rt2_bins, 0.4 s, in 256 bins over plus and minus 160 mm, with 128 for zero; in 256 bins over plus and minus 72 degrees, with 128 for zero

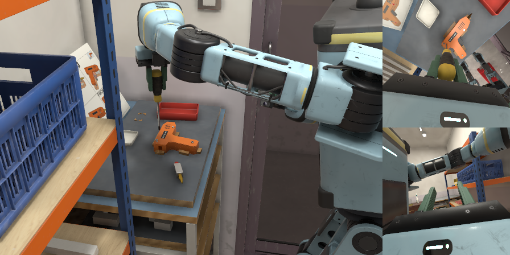R 259 10 1134, 6 87 48, 100 -9 3, 52. L 564 55 1105, 1 1 -100, -76 -65 -1, 29. Base. Camera 16 989 1571, 37 -79 -49, -91 -42 0

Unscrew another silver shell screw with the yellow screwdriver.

0 128 128 128 128 128 128 135 130 94 127 128 129 41 255 128 128 128
